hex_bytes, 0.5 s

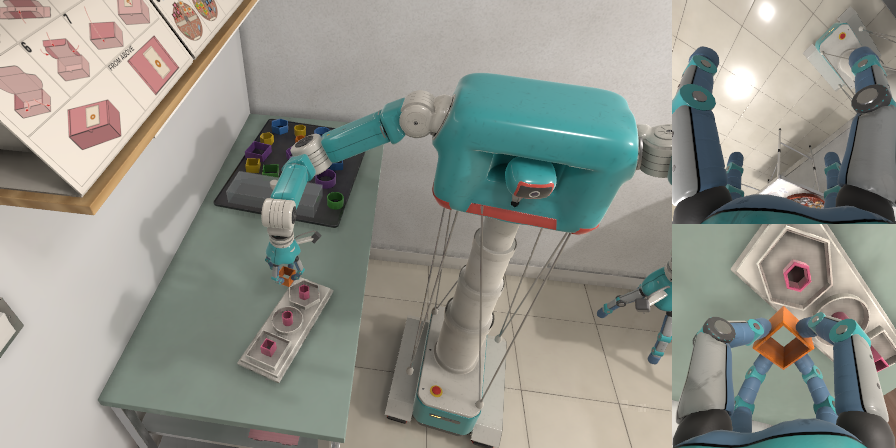R -124 957 803, 1 100 0, -43 0 -90, 32, tips 0 -24 122, 23 0 122, 0 22 122, -22 0 122. L 559 705 483, 0 100 0, -96 0 29, 126, tips 0 73 123, 73 0 123, 0 -73 123, -73 0 123. Base. Camera 1929, 1 69 72, 100 -1 0

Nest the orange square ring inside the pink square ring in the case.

96ADE8820800800800DC3800800800800800800800800800800800800800800800800800800000800800800800800800800800800800800800800800800
